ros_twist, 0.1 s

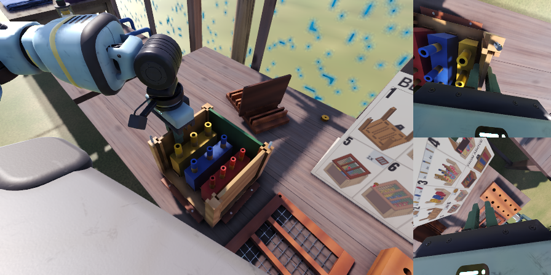R 440 -365 302, 0 0 -100, -86 -51 0, 14. L 413 250 106, 1 0 -100, 29 96 0, 15. Base. Head 29 52. Camera 189 36 481, 55 30 -78, 48 -88 0

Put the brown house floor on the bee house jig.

right_twist: {linear: {x: 0.000, y: 0.000, z: 0.000}, angular: {x: 0.00, y: 0.00, z: 0.00}}
right_gripper: {position: 0.014}
left_twist: {linear: {x: 0.065, y: -0.022, z: 0.196}, angular: {x: -0.01, y: -0.01, z: -0.09}}
left_gripper: {position: 0.015}
cmd_vel: {linear: {x: 0.000, y: 0.000}, angular: {z: 0.00}}
head: {pan: 0.00, tilt: 0.00}
